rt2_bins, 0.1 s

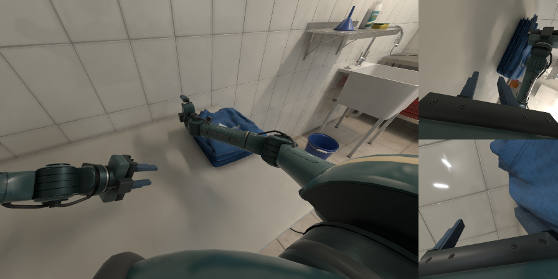R 752 -244 935, 99 -12 -12, -12 1 -99, 110. L 442 -10 914, 26 -72 -64, 21 -61 77, 41. Base. Head -28 40. Camera 104 -40 1296, 68 -36 -64, -47 -88 0

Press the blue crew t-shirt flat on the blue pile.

0 128 127 126 128 128 128 1 128 128 128 128 128 128 159 128 128 128 128 128
